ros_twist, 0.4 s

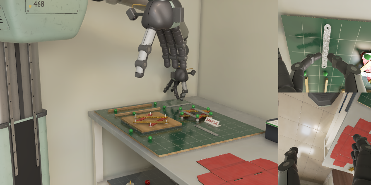R 513 -21 357, 0 0 -100, 0 100 0, 126, tips 0 -75 145, 23 74 147, 0 74 147, -23 74 147. L 106 800 53, 0 0 -100, 90 -43 0, 12, tips 0 15 145, 23 -103 129, 0 -14 146, -23 -103 129. Base. Camera 948 -688 487, -58 78 -24, 81 59 0

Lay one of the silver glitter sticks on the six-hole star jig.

right_twist: {linear: {x: -0.001, y: 0.001, z: 0.000}, angular: {x: 0.00, y: 0.00, z: 0.00}}
right_gripper: {position: 0.126}
right_thumb: {thumb_x: 0.000, thumb_y: 0.000, thumb_z: 0.000}
right_index: {index_x: 0.000, index_y: 0.000, index_z: 0.000}
right_middle: {middle_x: 0.000, middle_y: 0.000, middle_z: 0.000}
right_ring: {ring_x: 0.000, ring_y: 0.000, ring_z: 0.000}
left_twist: {linear: {x: 0.001, y: -0.001, z: -0.057}, angular: {x: 0.01, y: -0.02, z: 0.02}}
left_gripper: {position: 0.009}
left_thumb: {thumb_x: 0.000, thumb_y: -0.008, thumb_z: 0.000}
left_index: {index_x: 0.000, index_y: 0.000, index_z: 0.000}
left_middle: {middle_x: 0.000, middle_y: 0.007, middle_z: 0.000}
left_ring: {ring_x: 0.000, ring_y: 0.000, ring_z: 0.000}
cmd_vel: {linear: {x: 0.000, y: 0.000}, angular: {z: 0.000}}
